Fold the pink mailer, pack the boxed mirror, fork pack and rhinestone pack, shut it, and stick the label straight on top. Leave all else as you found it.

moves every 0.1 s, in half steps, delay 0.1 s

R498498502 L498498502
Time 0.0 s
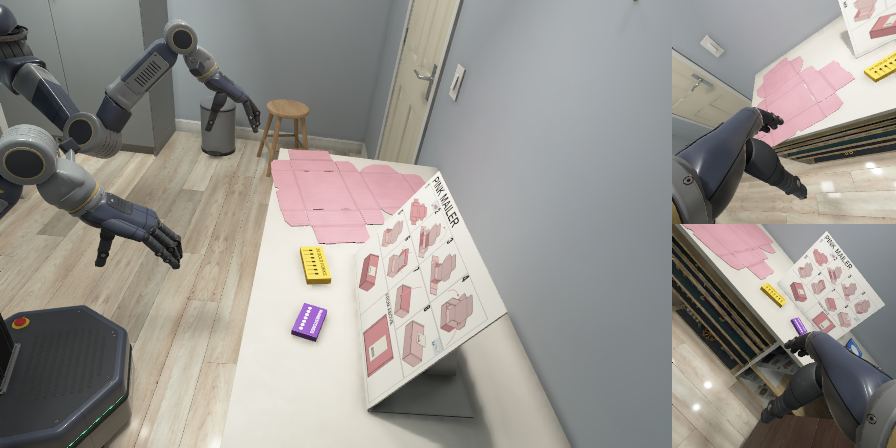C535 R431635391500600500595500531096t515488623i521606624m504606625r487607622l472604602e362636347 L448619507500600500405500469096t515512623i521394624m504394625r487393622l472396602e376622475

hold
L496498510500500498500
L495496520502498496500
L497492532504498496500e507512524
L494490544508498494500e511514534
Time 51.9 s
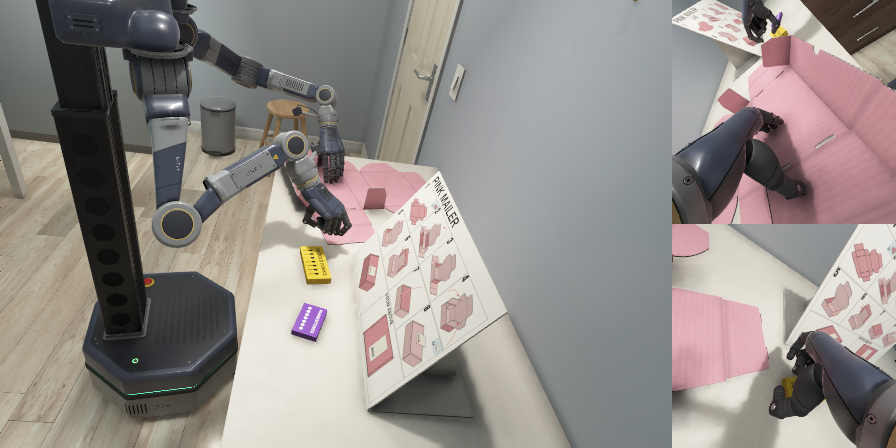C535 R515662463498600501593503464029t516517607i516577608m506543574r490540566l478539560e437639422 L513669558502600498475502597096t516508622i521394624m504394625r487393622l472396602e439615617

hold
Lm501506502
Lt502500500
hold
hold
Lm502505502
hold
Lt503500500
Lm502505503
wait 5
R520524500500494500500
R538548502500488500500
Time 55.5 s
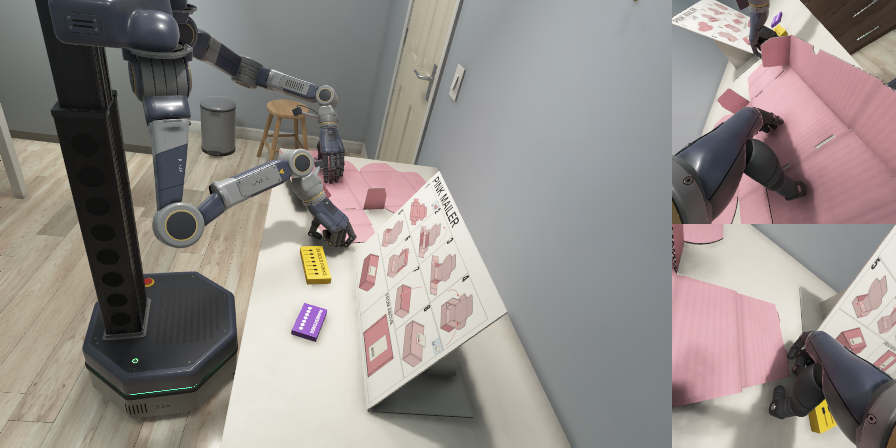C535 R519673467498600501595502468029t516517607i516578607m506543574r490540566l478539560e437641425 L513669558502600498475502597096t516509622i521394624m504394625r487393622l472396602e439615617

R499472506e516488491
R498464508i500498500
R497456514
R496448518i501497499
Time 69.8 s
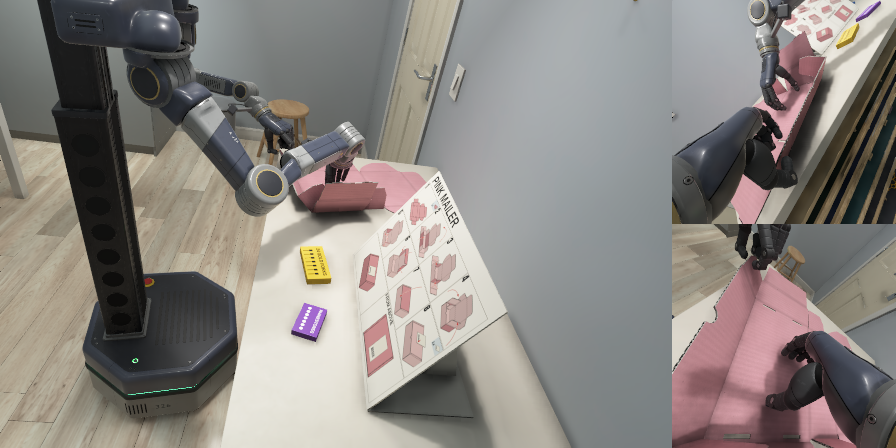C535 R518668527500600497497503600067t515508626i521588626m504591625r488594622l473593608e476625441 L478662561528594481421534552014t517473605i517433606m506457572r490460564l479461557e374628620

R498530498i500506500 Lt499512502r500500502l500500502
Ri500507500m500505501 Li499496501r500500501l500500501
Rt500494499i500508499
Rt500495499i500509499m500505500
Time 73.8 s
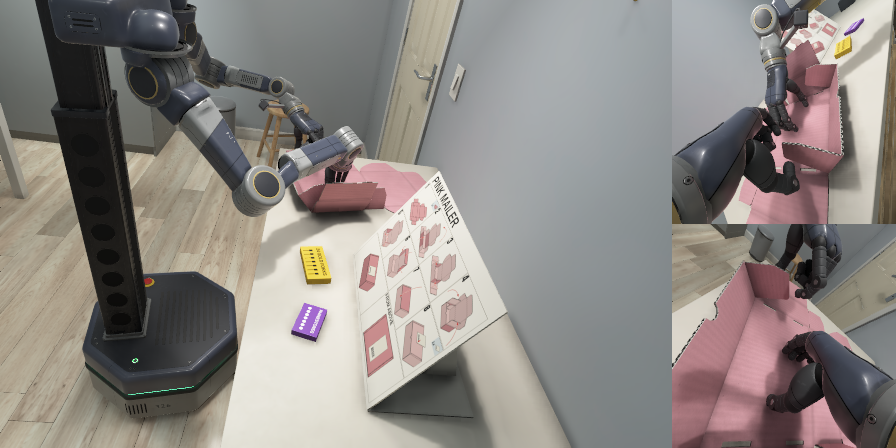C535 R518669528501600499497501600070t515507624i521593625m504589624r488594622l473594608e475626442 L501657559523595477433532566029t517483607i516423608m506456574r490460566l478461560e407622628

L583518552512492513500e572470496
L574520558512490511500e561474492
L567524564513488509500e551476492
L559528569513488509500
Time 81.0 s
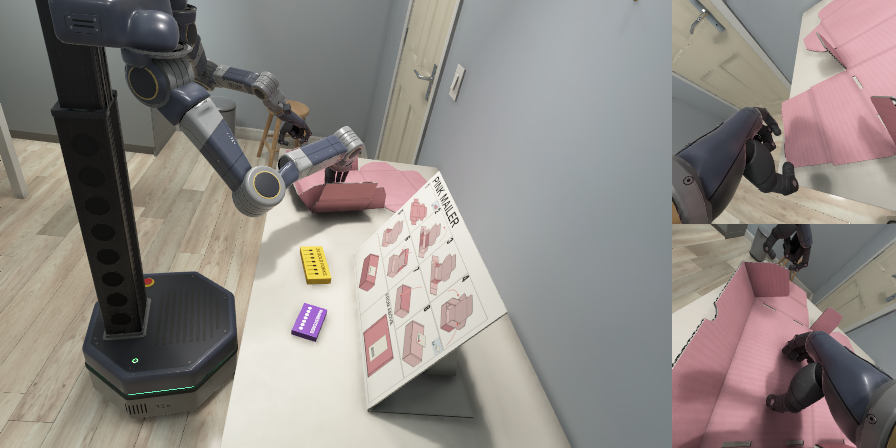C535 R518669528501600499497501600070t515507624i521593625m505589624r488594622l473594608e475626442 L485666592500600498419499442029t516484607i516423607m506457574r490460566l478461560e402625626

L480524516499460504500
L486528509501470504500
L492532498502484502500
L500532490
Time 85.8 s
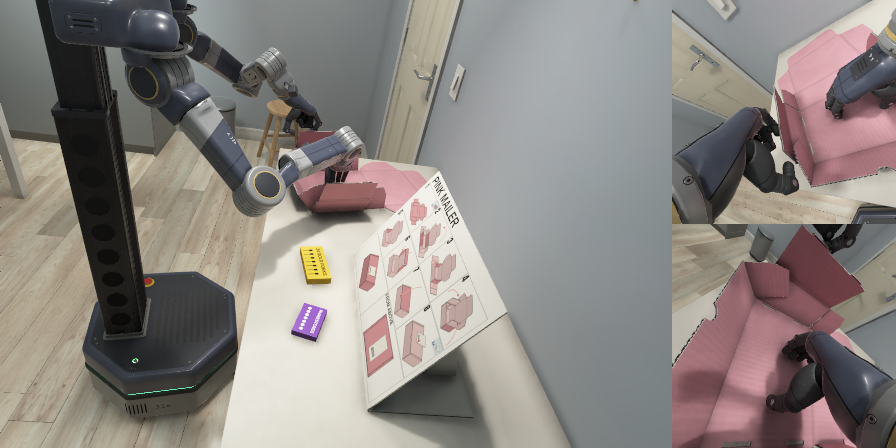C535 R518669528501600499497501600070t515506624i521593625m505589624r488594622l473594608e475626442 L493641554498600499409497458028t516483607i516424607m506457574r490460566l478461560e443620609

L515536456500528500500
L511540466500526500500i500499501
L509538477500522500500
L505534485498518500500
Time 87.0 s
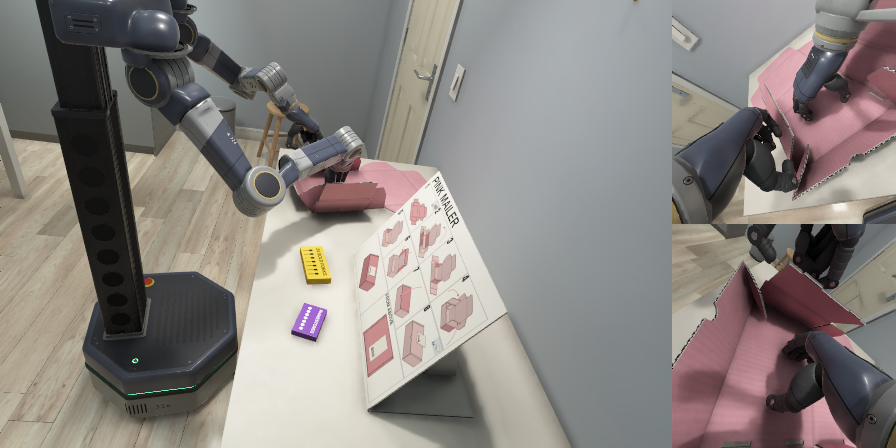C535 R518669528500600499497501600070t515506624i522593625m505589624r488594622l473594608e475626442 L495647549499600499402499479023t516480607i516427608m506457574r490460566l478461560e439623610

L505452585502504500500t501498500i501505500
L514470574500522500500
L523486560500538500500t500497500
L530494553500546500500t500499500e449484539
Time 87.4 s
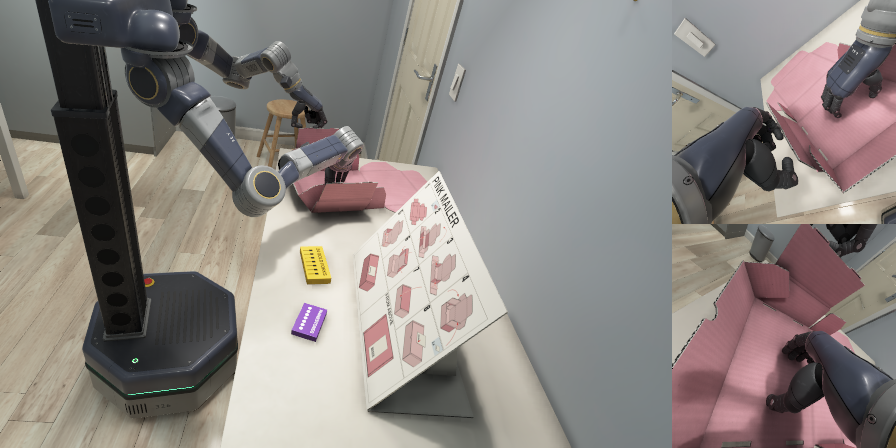C535 R518669528501600499497501600070t515506624i522593625m505589624r488594622l473594608e475626442 L497638566500600499401500490017t517477607i517433608m506457574r490460566l478461560e431618621

L535498548500548500500t500497499i500504498m500500499r500500499l501500499
L543504539500546500500i500500499m500500501r500500501l501500500
L552510525502546500500t500499500m500500501
L561520512502546500500i499495502r500500501
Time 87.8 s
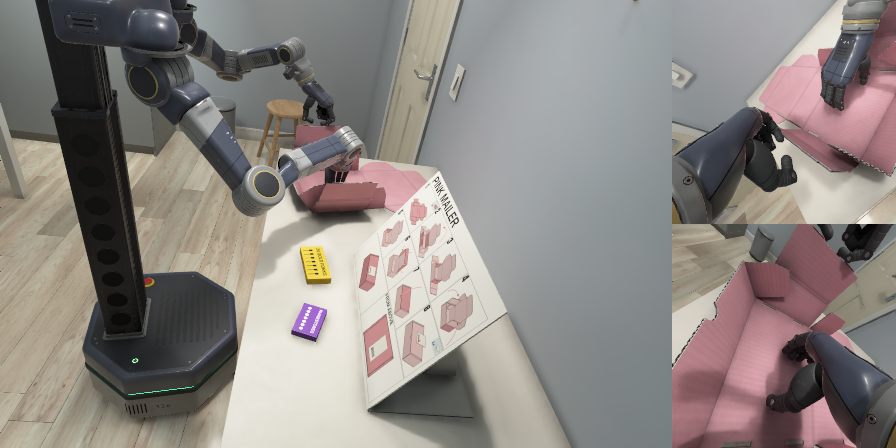C535 R518669528501600499497501600070t515506624i521593625m505589624r488594622l473594608e475626442 L505638576499600500403499525013t517474606i518435606m506457574r490460566l479461559e423615627

L566526499502548500500
L566526495502548500500
L566526495502546502500
L566526495504546503500
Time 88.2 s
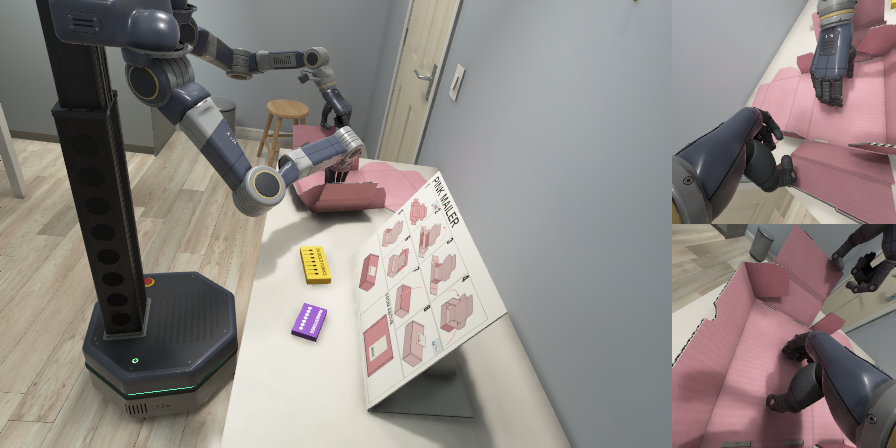C535 R518669528501600499497501600070t515506624i522593625m505589624r488594622l473594608e475626442 L521644576497600501421497561015t517474606i517432608m506457575r490460566l479461560e435611623

L566526495504548501500
L564528495502548500500
L560532496502544500500
L546540497502532500500
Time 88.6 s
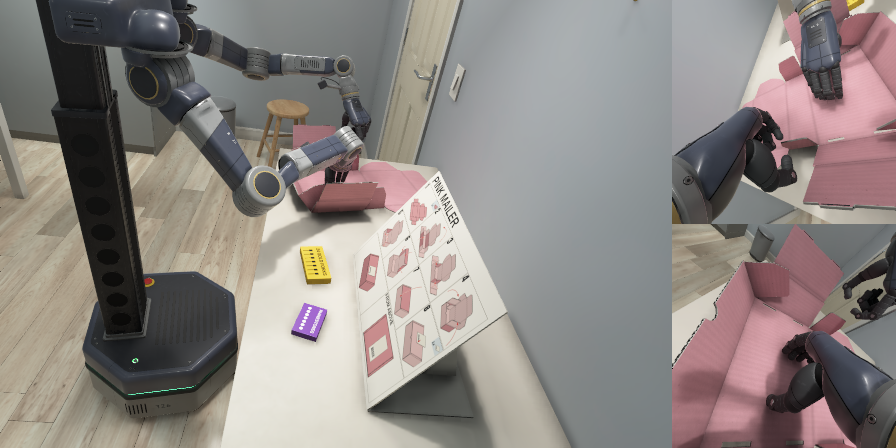C535 R518669528501600499497501600070t515506624i522593625m505589624r488594622l473594608e475626442 L534649575497600504444495583015t517474606i517432608m506457575r490460566l479461560e447607614

L529548500500518500500
L512552500
L502550500e502512490
L500532500502500498500
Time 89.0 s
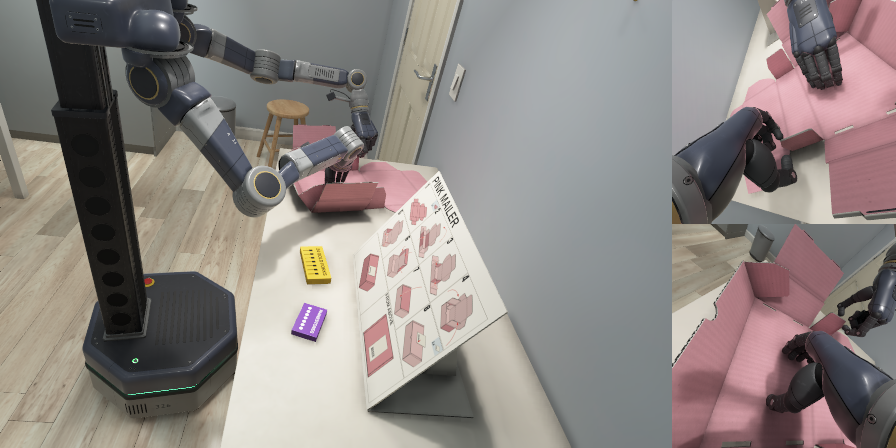C535 R518669528501600499497501600070t515506624i522593625m505589624r488594622l473594608e475626442 L539660575497600504455495589015t517474606i517432608m506457575r490460566l479461560e456606604

hold
L500502500
hold
hold
hold
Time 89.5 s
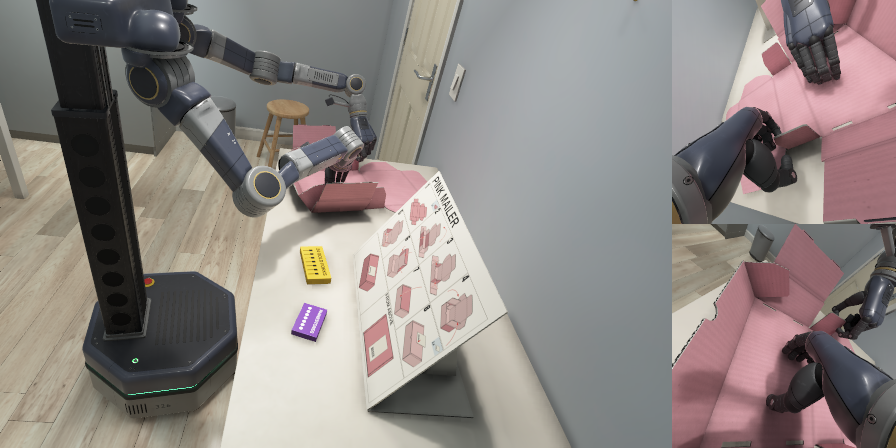C535 R518669528501600499497501600070t515506624i522593625m505589624r488594622l473594608e475626442 L539662575498600505455495589015t517474606i517432608m506457575r490460566l479461560e456606604

Lt501495500i501505500
hold
Li501505500
Lt500498500i500505500
Li500505500
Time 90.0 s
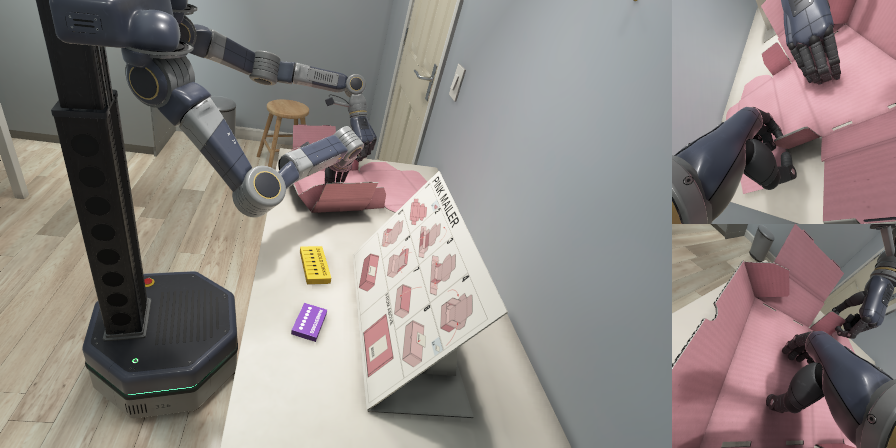C535 R518669528501600499497501600070t515506624i522593625m505589624r488594622l473594608e475626442 L539662575498600505455495589007t518469607i518437608m506457575r490460566l479461560e455606604

Lt500498500i500505500
Lt500497500i501505500
Lt500496500i501505500
Lt500496500i501505500
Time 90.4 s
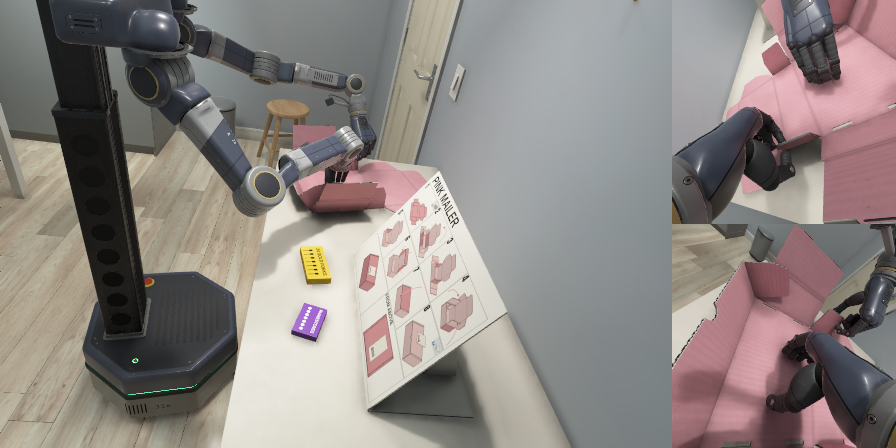C535 R518669528501600499497501600070t515506624i522593625m505589624r488594622l473594608e475626442 L539662575498600505455495589001t518466607i519444608m506457574r490460566l479461560e456606604

Li500505500
Lt500497499i500504499
Lt501497497i501505497m500500499r500500499
Lt502488492i503513491m500500497r500500497l500500498
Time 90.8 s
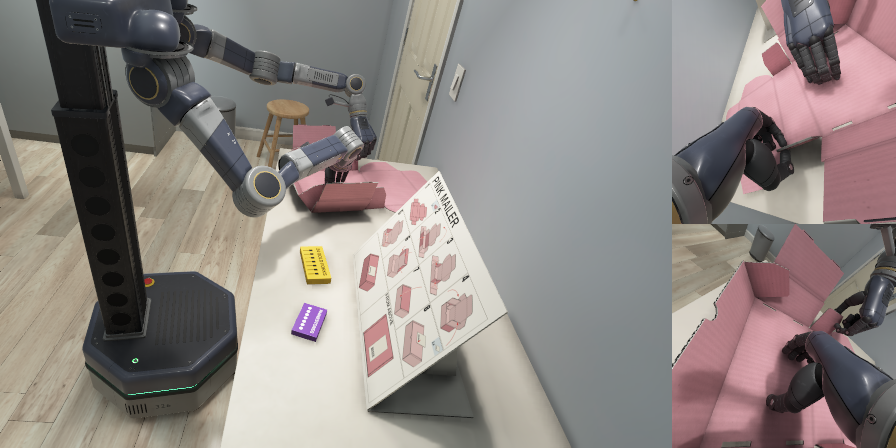C535 R518669528501600499497501600070t515506624i522593625m505589624r488594622l473594608e475626442 L539662575498600505455495589000t517465607i519446609m506457574r490460566l479461560e456606604

Lt503480486i505520484l500500497
Lt503478485i505521483m500500497r500500497
Lt503477484i505522482m500500497r500500497l501500497
Lt503478485m500500497r500500497
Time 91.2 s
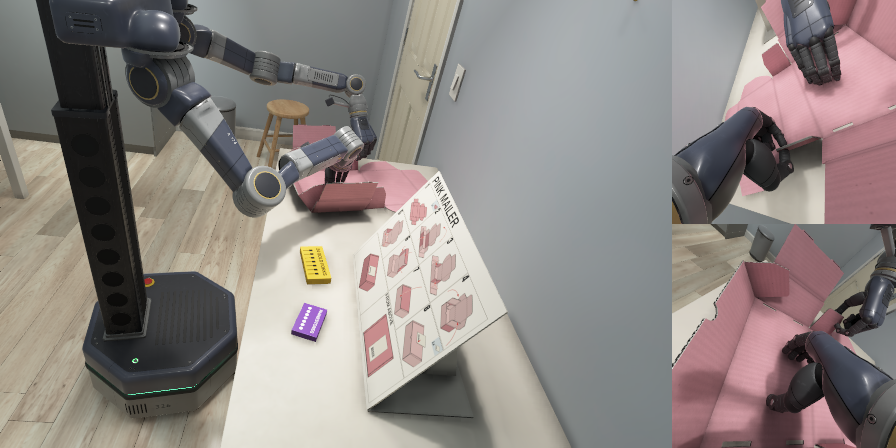C535 R518669527500600499497501600070t515507624i522594625m505589624r488594622l473594608e475626442 L539662574498600504455495589000t518463606i519447608m506457571r490460563l479461557e456606604

Lm500500497r500500497l501499498
Lm500500497r500500497l500500498
hold
Lm500500497r499499497l500500498
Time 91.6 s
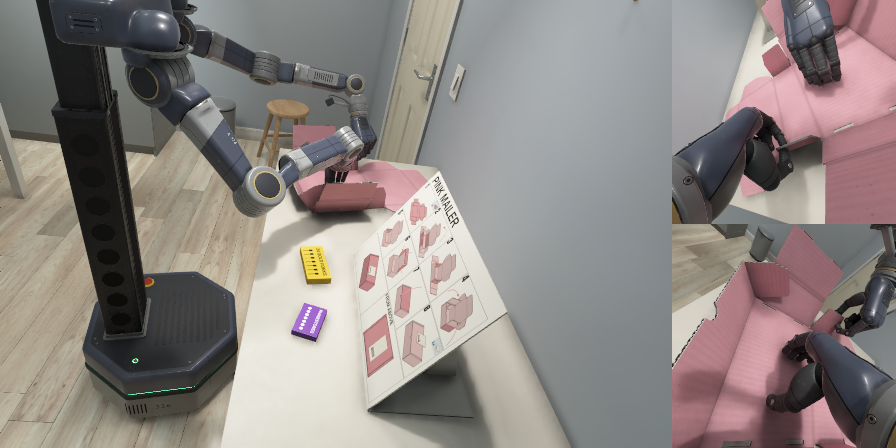C535 R518669527501600499497501600070t515507624i522594625m505589624r488594622l473594608e475626442 L539662574498600504455495589000t518463606i519447608m506457567r491460559l479461554e456606604

hold
hold
Lm500499498r500499499l500499499
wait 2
L488490498505502497500m500499499r500499499l500499499
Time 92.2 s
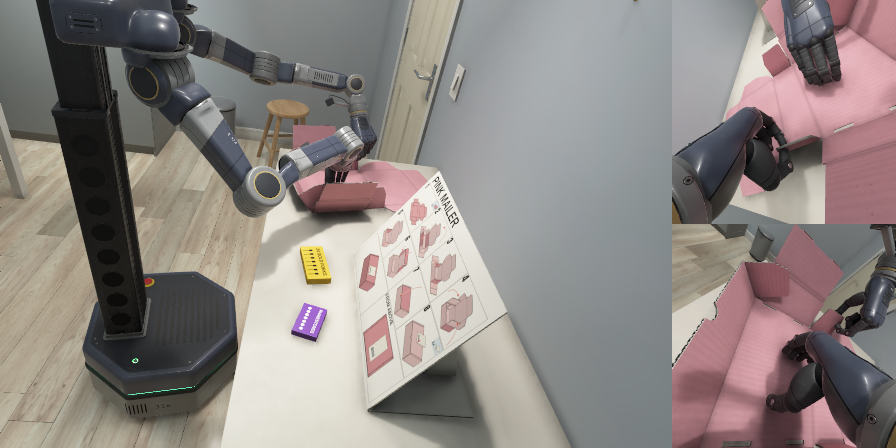C535 R518669527501600499497501600070t515507624i522594625m505589624r488594622l473594608e475626442 L539662574498600504455496589000t518463606i519447608m506456563r490459557l478459552e456606604

L478480489507504495500
L468480485507506493500
L464482485507506493500
L463486482507506493500
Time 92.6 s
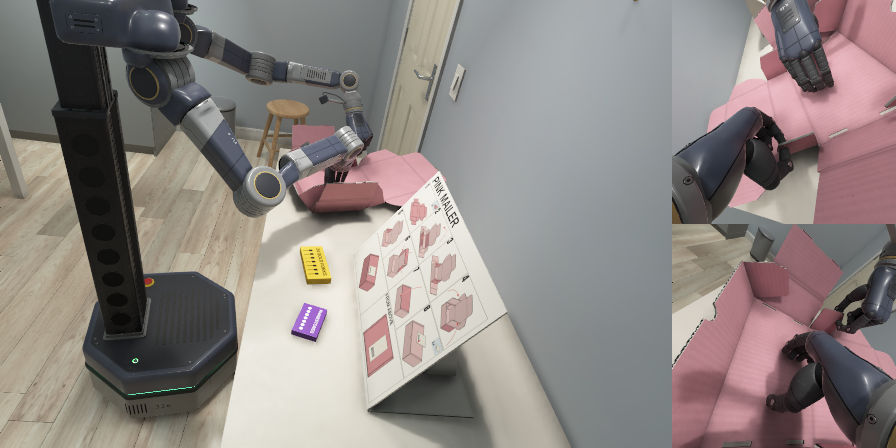C535 R518669528500600499496501600070t515507624i522594625m505589624r488594622l473594608e475626442 L535658571504600508458494591000t518461606i519447608m506455563r490458556l478459551e451608609

L463490482507506495500
L461496482507506495500
L459502481507506495500t502481486i505523481r499499500e473510521
L458508483507506495500e473508521
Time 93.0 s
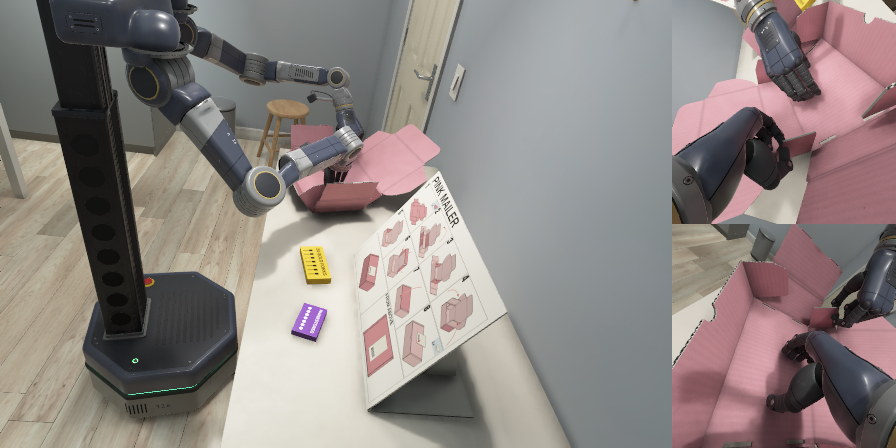C535 R518669528500600499496501600070t515506624i522593625m506589624r488594622l473594608e475626442 L528656568510599513462492592000t518461605i519447608m506455563r490458556l478459551e445611614

L458514485507506495500
L460522488507506495500
L462528488507506493500
L465532491509506494500
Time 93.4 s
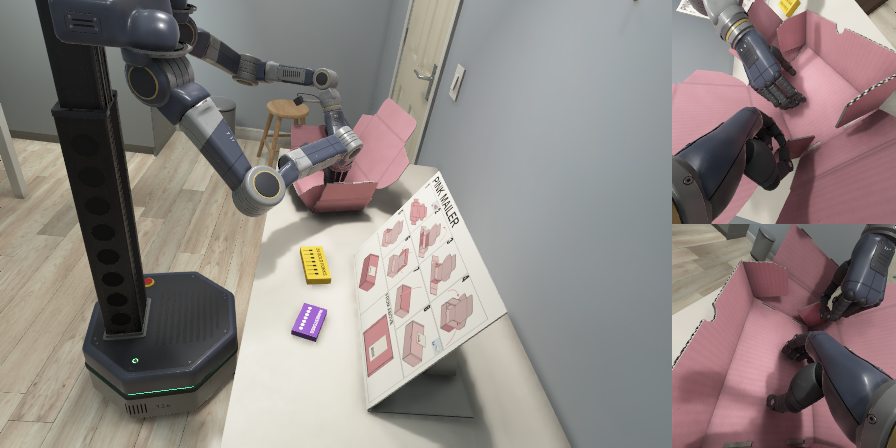C535 R518669528500600499496501600070t514507624i522594625m505589624r488594622l473594608e475626442 L519657565518597517465490593000t518462606i519448608m506455563r489457556l478459551e438615618

L469536492509506496500
L476538495
L484536497
L494530501i505520484
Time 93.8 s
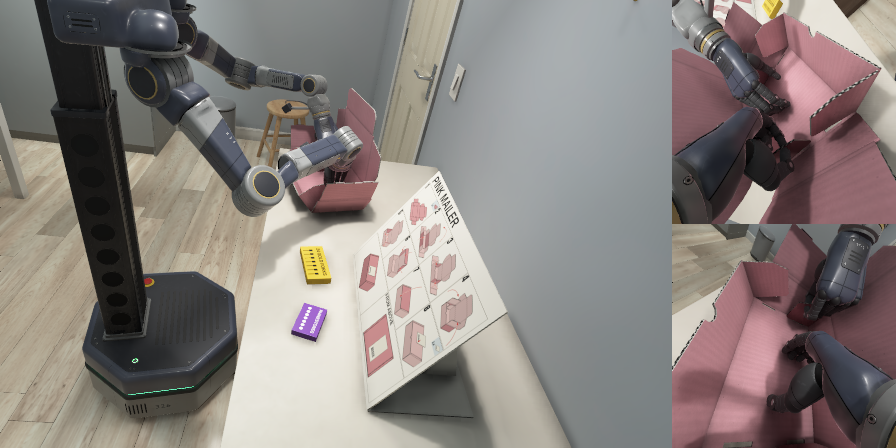C535 R518669528501600499496501600070t514507624i522594625m505590624r488594622l473594608e475626442 L514661563522595520467488594000t519463605i519449607m506455563r489457556l478459551e433618619

L494534501t502478485
L496538501
L496538501
Li504519488
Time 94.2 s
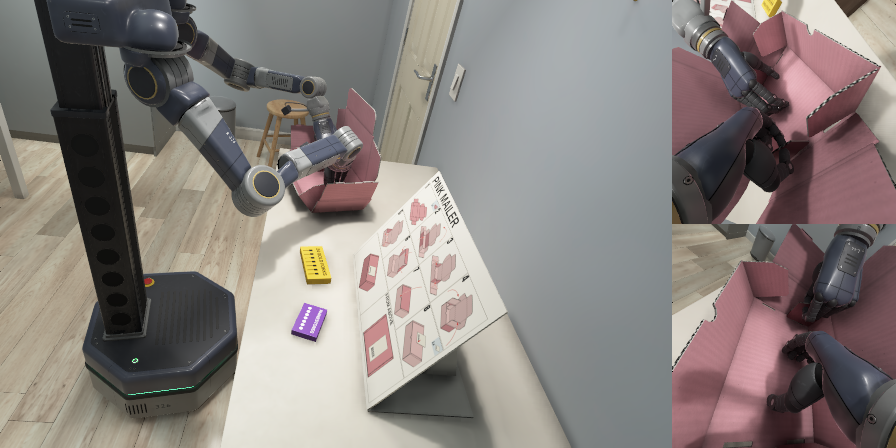C535 R518669528501600499496501600070t514507624i522594625m505590624r488594622l473594608e475626442 L514663563522596520467488594000t518464605i520449605m506455562r489457556l478459551e433619619

hold
hold
hold
L495526503502498502500
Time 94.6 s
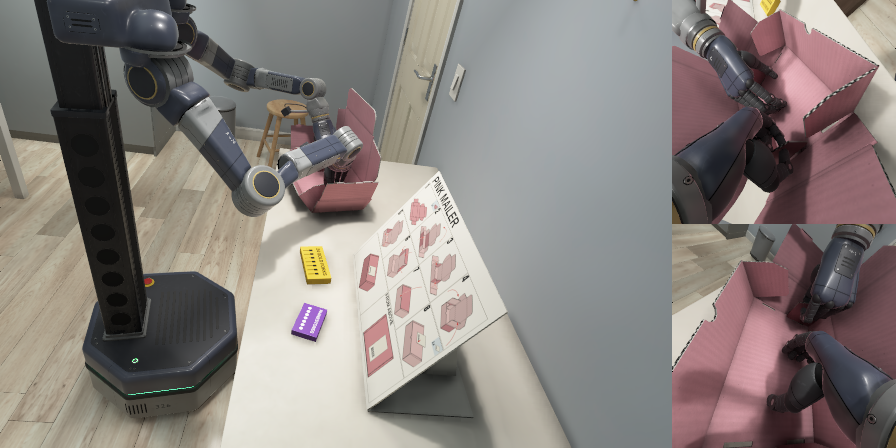C535 R518669528501600499496501600070t514507624i522594625m505590624r488594622l473594608e475626442 L514664563521596520467488594000t517464605i520449605m506455562r489457556l478459551e433619618

L493526505502494502500
L491526504
L491528504
L489528504
hold
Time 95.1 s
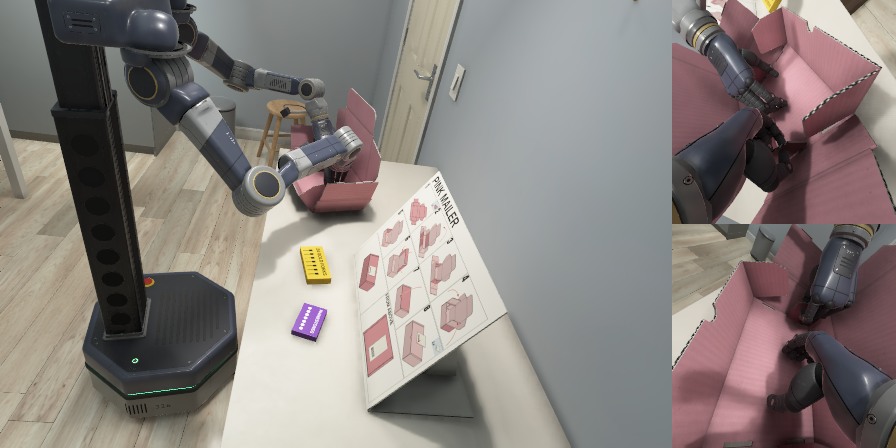C535 R518669528500600499496501600070t514507624i522594625m505590624r488594622l473594608e475626442 L513664563521595521465488593000t516463605i520449606m506455562r489457556l478459551e432620619

hold
R502484490t501494500
R499438485496506501500t501492500i499501501m499506501r500502500l500503499
R489402482502516500500t500491500i499506501m499507500r500507500l499506497e506472469
R479398473502528500500t500490500i500508500m500509500r500509500l499508496e497476456
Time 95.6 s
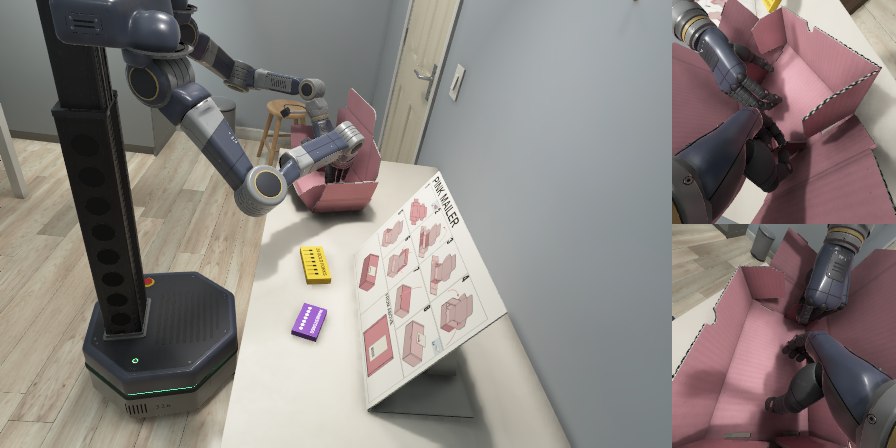C535 R518663526500600498498502600077t515501624i521593625m504593625r488594622l473594607e476624441 L513664563521596520465488593000t516464605i520449605m506455562r489457556l478459551e432620619

R481410463504536501500i500507499m500507500e488486457
R489422455504540503500t500496499
R492436447505544505500
R497446444505546505500t500499500
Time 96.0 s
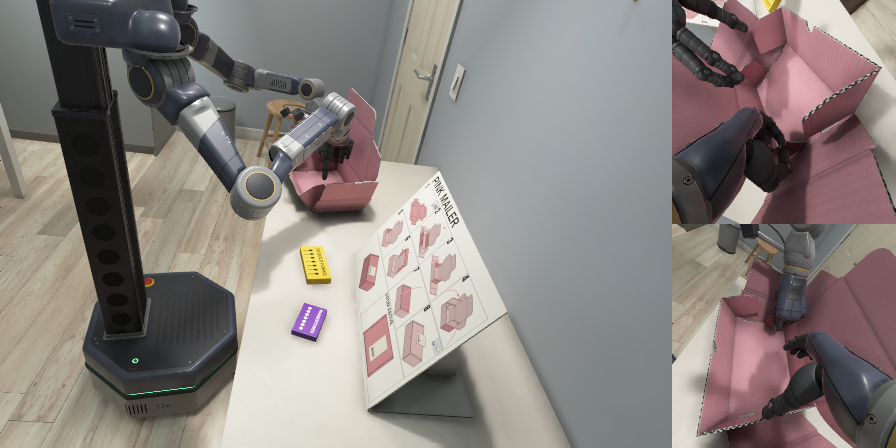C535 R514641516499600502527499596096t515491624i521603625m504602625r488603622l472602604e472621429 L513664563521596521465488593000t516464605i520449606m506455562r489457556l478459551e432620619

R499452445505548507500
R499454443505548507500
R500464439505546505500e472496466
R503476435505546505500
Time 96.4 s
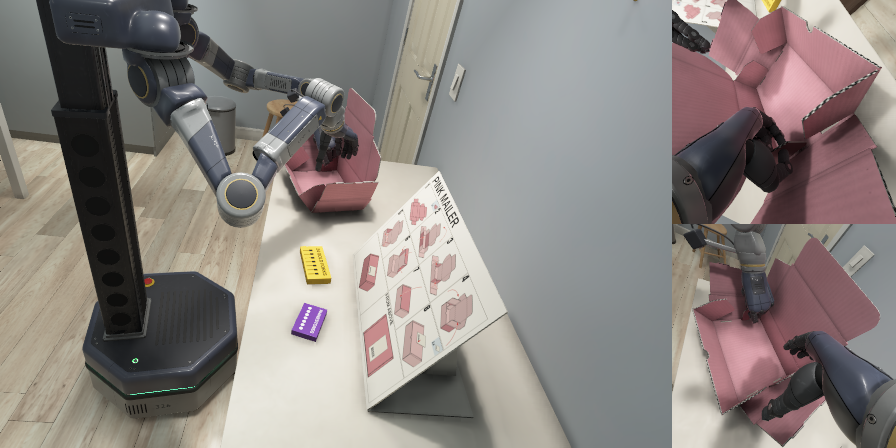C535 R514630503496600507560496580096t515491624i521603625m504603625r488603622l472602603e466621421 L513664563521596521465488593000t516464605i520449606m506455562r489457556l478459551e432620619

R506488430507548507500
R508498432507544507500
R504504458503526505500
hold
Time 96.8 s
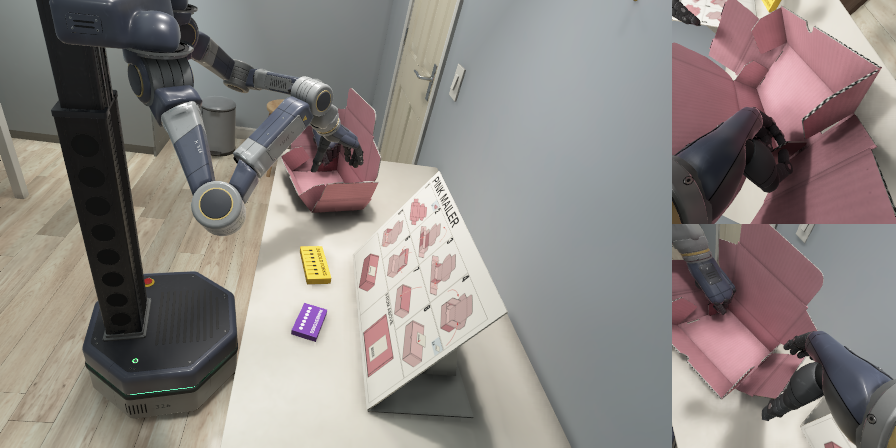C535 R515628490495599514582496557096t515491624i521603625m504603625r488603622l472602603e459624417 L513664563521596521465488593000t516464605i520449606m506455562r489457556l478459551e432620619

R500500502498500500500
hold
R499500504
hold
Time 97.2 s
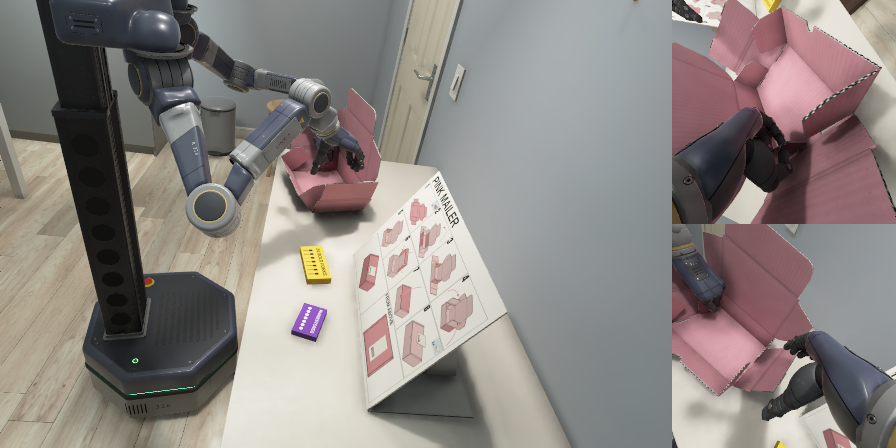C535 R515628488495599514584497554096t515491624i521603625m504603625r488603622l472602603e458624417 L513664563521596521465488593000t516464605i520449606m506455562r489457556l478459551e432620619

R499500504
R501502506
R503502507
hold
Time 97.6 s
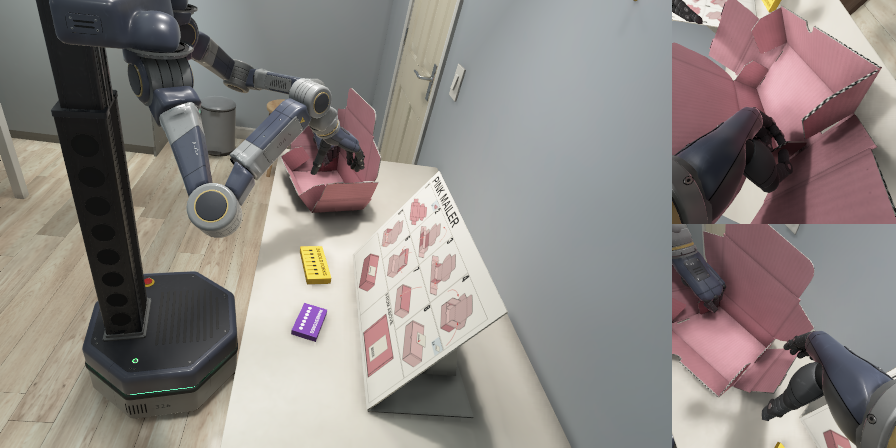C535 R516628489495599514584497554096t515491624i521603625m504603625r488603622l472602603e458624417 L513664563521596521465488593000t516464605i520449606m506455562r489457556l478459551e432620619

hold
hold
R496520469504522501500
R493548442510542502500e419552498
R493576456515536499500e396572520
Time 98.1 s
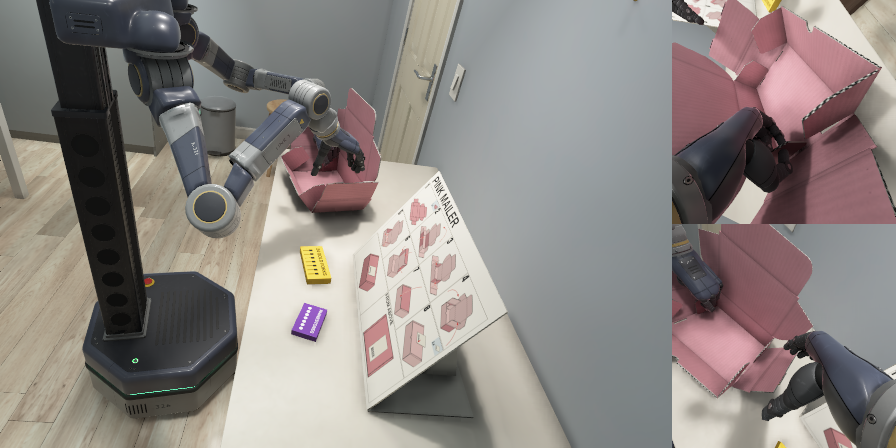C535 R516632484496599516590496544096t515491624i521603625m504603625r488603622l472602603e449630417 L513664563521596521465488593000t516464605i520449606m506455562r489457556l478459551e432620619

R491592486514526493500e387584553
R476578516508530489500
R461558539502538488500i502497501
R463532541498536487500i499498501e415554605
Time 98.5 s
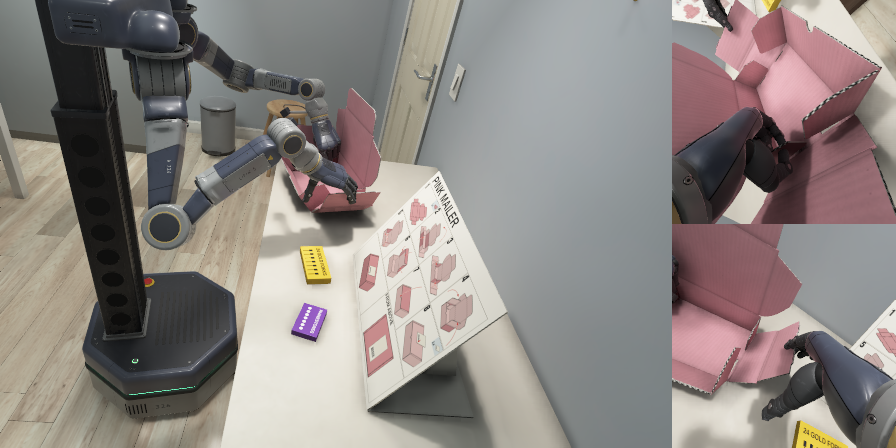C535 R513648482508596525597487519096t515491624i522605624m503604625r488603622l472602603e424648434 L513664563521596521465488593000t516464605i520449606m506455562r489457556l478459551e432620619

R471514533496530489500i498497501e443522560
R474512527496526491500m502498501e468500506
R475514534494526491500i497496501e489494482
R478518549486528487500m502497501e517500495
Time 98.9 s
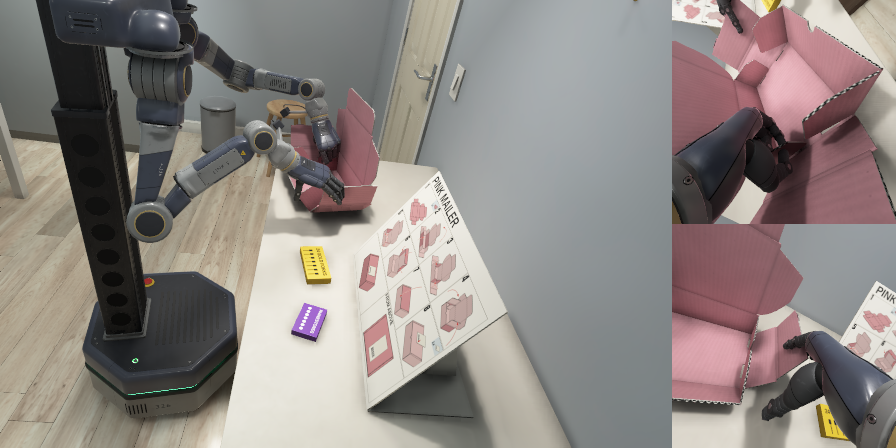C535 R508651488521595521598479498096t515491624i523603625m503604625r488603622l472602603e416650441 L513664563521596521465488593000t516464605i520449606m506454562r489457556l478459551e432620619

R488512557483524484500i497498500e532510525
R507502546486508491500i497500500e523516548
R522498533490494500500m501498500e507518567
R529496526491488504500i499503499e487518595 Li505519486
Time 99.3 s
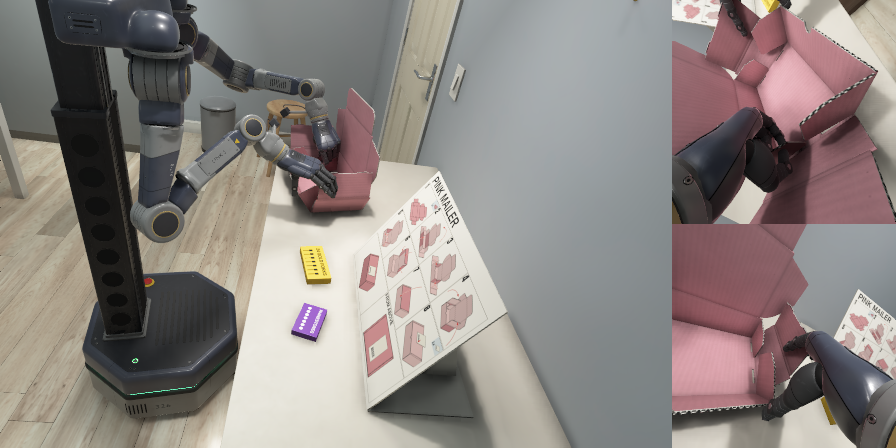C535 R507653498533594508594468487095t514490624i520599626m504602626r488603622l472602603e420653448 L513664563521596521465488593000t516464605i520449606m506454562r489457556l478459551e432620619

R530498524491486506500i499504499e459512643
R526500524491486506500i499505498e450496667
R520496520490488500500t501502500i499505498m500501500e472488617
R509492518485490485500e503502486
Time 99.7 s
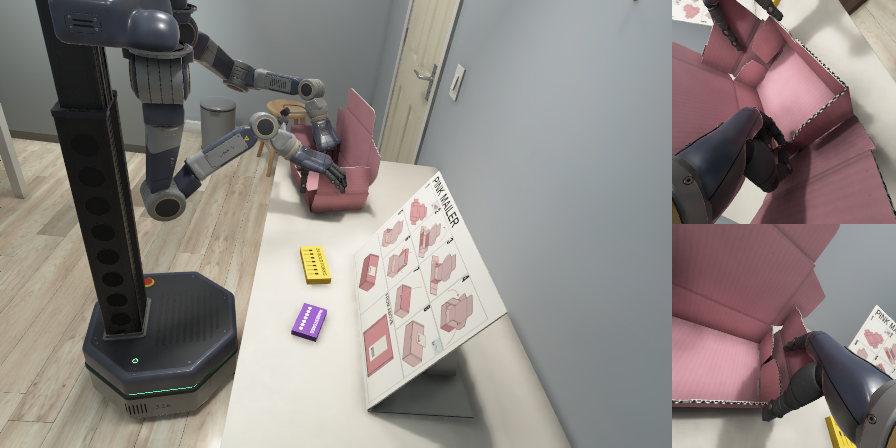C535 R512652503528596505596472497096t514490624i520600626m504601625r488603622l472602603e413654473 L513664563521596521465488593000t516464605i519449606m506454562r489457556l478459551e432620619

R495490513483488474500t502502500i500505498e534512372 L493526503
R493488513485480474500t502501501e567500330
R493490513488474477500i500502500m501500500e574480348
R493496517489470485500i500499501e552476394 L496522501
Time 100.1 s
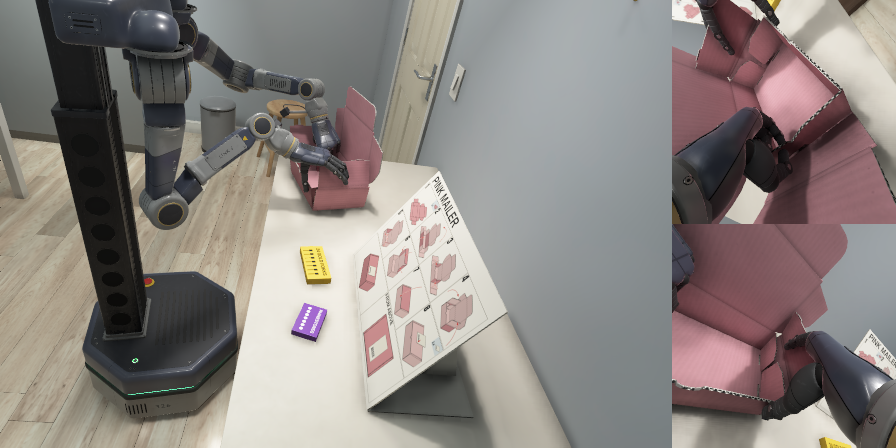C535 R513650506542591498590459512096t516491624i521604624m503603625r488603622l472602603e420654456 L513664564521596521465488593000t516464605i519449606m506455562r489457556l478459551e432620619

R492502519485470495500i500496501e530482443 L498516502
R493504525477470503500t500502500m503500500 L502510500
R497508524471472511500i500499500 L504502499
R497514524470478516500t499502500m505500500e531506539 L504500499
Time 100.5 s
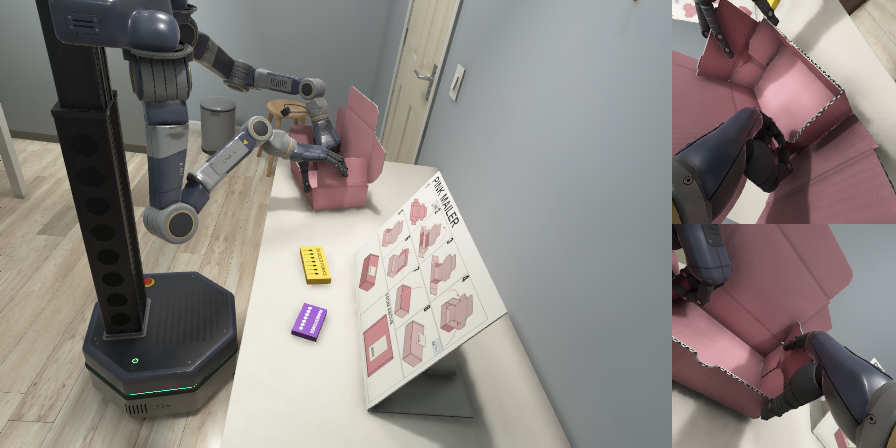C535 R512650508548588495583457535096t516491624i521601625m500603625r487603622l472602603e428651442 L513664564520596521465487593000t516464605i519449606m506455562r489457556l478459551e432620619

R496516522472486519500m507500500e563494519 L503498496i505520484
R496518520474490519500t499500500i499501500e587482503 L501498494
R499524514477492524500t499499500i499500500m510496501 L500498492
R500528510482494529500i499498500m511493502 Lt502476482i505520482
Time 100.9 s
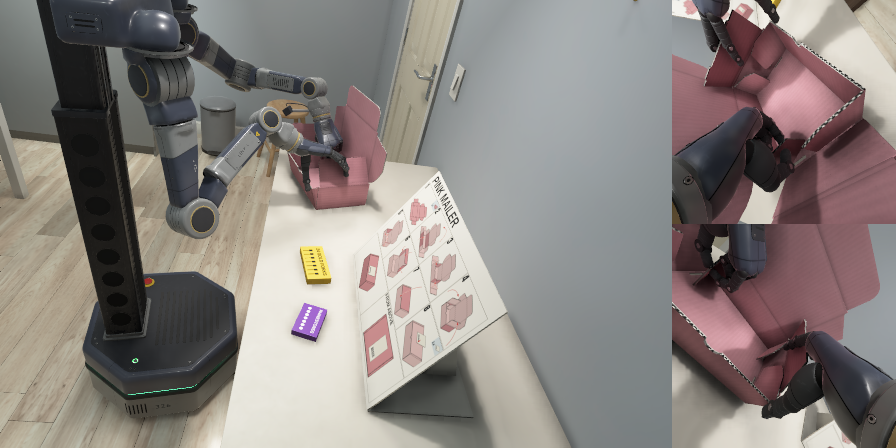C535 R513651511540590481583474550096t516492624i522602625m498608624r487603622l472602603e440650446 L515664564520596521464487592000t519465607i519449608m506455562r489457556l478459551e433619619

R499530506490494531500m513491503
R493530503496488530500i499498500m514490503
R483526494495474525500i499498501m515489503
R476524485495458525500i499497501m516487503
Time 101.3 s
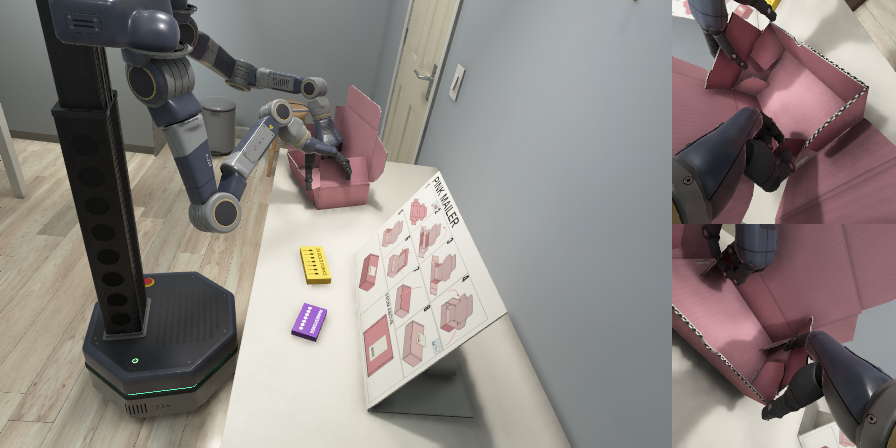C535 R514651510530592474584487552096t515491624i521600625m496609623r486602622l472602603e451646447 L515663564520596521464487592000t519465607i519449608m506455562r489457556l478459551e434619618

R475522481498444532500i499496501m517485503
R482518476499436536500i499496501m516486503
R488522477499426535500i498496501m519486503
R496526481500418533500m522487503r502504499l501498501
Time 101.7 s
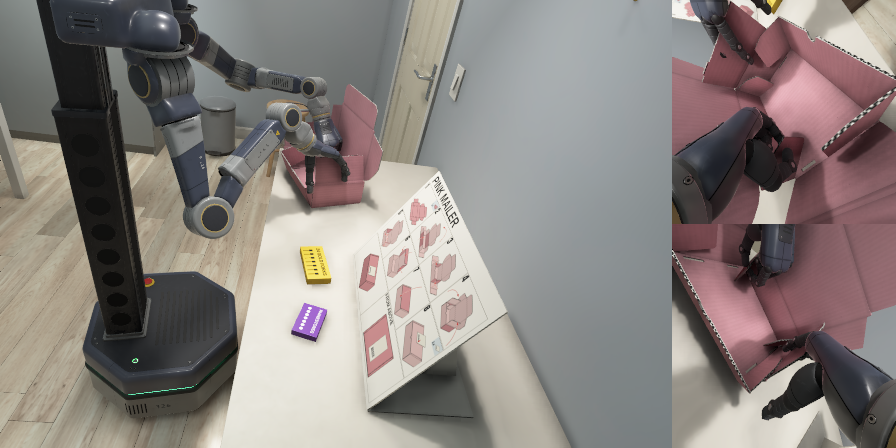C535 R513651505524596484561497579095t515491624i522599626m492603624r483598623l471602604e449643437 L514663563520596521464487593000t523465607i519449608m506455562r489457556l478459550e433619619

R506530489500412531500i497494501m525489502 Lt495476483
R515532497500406529500m528493501
R527530497501412525500i494488503m526498499 Lt493483491i505521482
R528526502503422523500i494487503m523506498 Lt496496506i505518481
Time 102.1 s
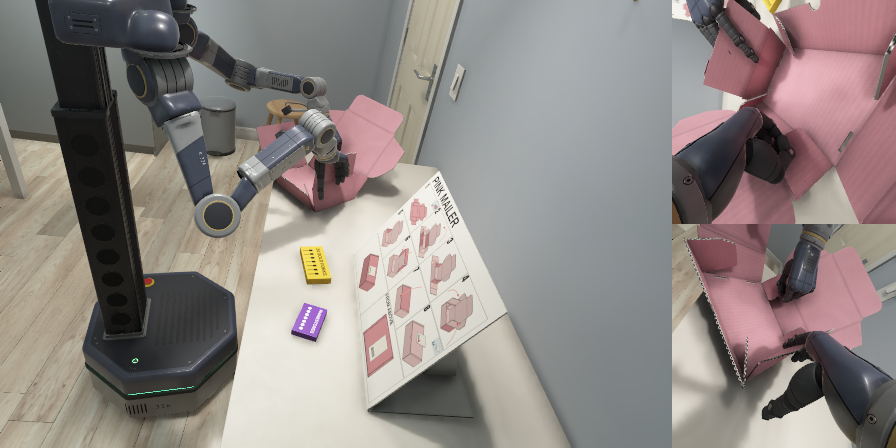C535 R516652503515599498520499598090t515491624i524603625m496588628r483600622l471600604e457637432 L514664564519596522465486593000t525446591i520454607m506455562r489457556l478459551e434619618

R521526508500428522500i493485503e583440523
R512524513498434518500m526518497l501500500e575444532 Lt494508512i502505493
R500516512498452510500i493486503m525518497r502500500 Lt495499505i505515482m500500501l500500501
Ri492485503m525523497 Lt495497503i505516479
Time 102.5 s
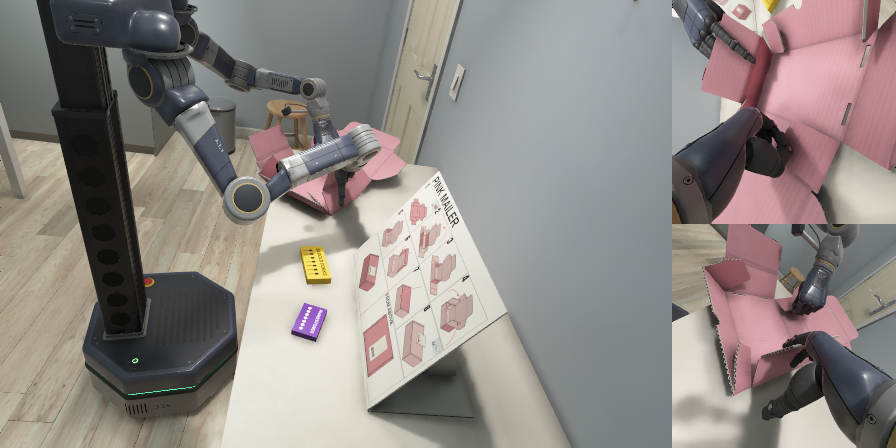C535 R523654503501600506482494598085t515491624i524603625m494578627r483603622l472600605e471626434 L514664564519596522465486593000t526444593i520454610m506455562r489457556l478458551e433620619

R478510506m527531494
R478510506498472502500i491484503m528534493r504499500
hold
Ri491483503m529535490
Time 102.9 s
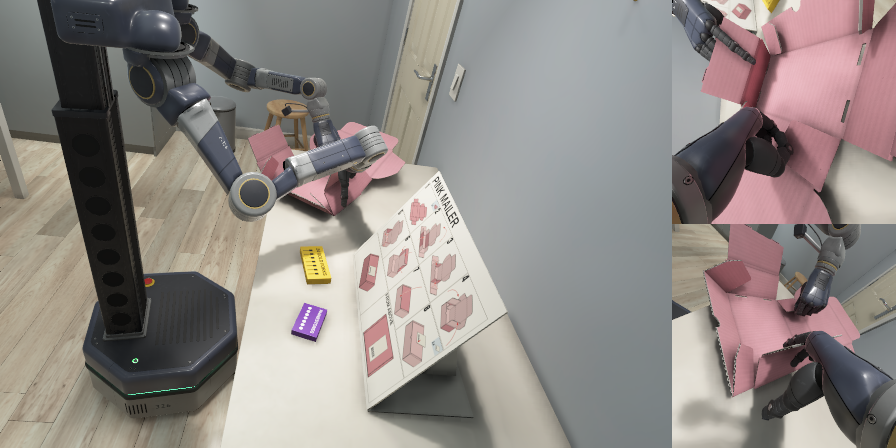C535 R524654503499600506481494598087t515491624i524605624m494582628r483605621l472600605e472625435 L513664564519596522464486592000t527443593i520454610m506455563r489457556l478458551e433619619

Ri490483503m530539487r502498501l500502499
Ri490483504m530536489 Lt494499504i504515481
Rm531539488 Lt494500505i504514482
Ri490481504m531537489r502497501
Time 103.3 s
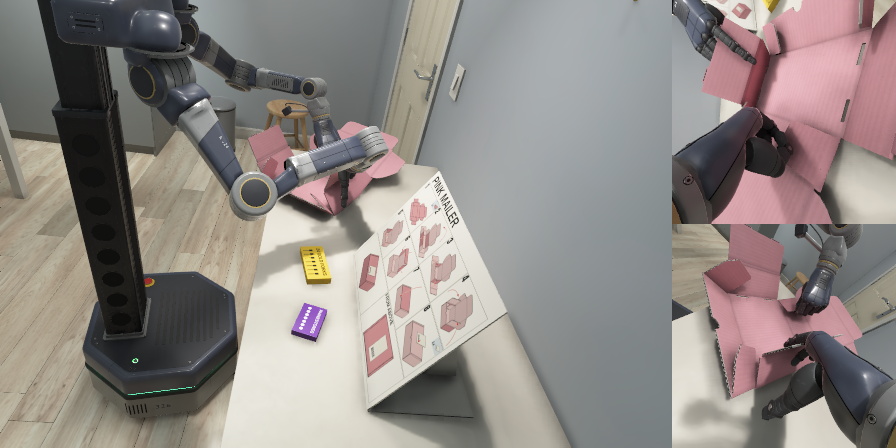C535 R524655503499600505480495598089t515491624i523607624m493584627r483606621l472601604e472625435 L514664564519596522464486592000t527443593i520454610m506455563r489457556l478458551e433619619

Rm531538487 Lt494501506i504513484
Rm531535488
Ri490481504 Lt494502506i504512485m500500501r500500501
hold
